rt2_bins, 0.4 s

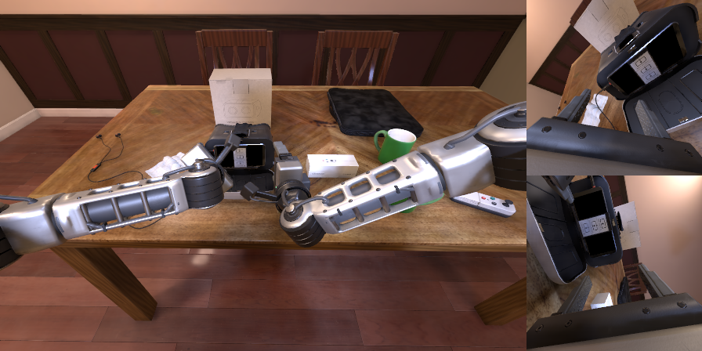R 552 -43 109, 98 13 -16, 16 0 99, 83. L 579 125 97, 89 14 -42, -27 -59 -76, 80. Head -1 42. Camera 124 -1 448, 75 -1 -66, -1 -100 0

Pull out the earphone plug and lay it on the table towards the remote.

0 141 140 118 126 128 121 63 128 134 130 177 112 98 70 128 128
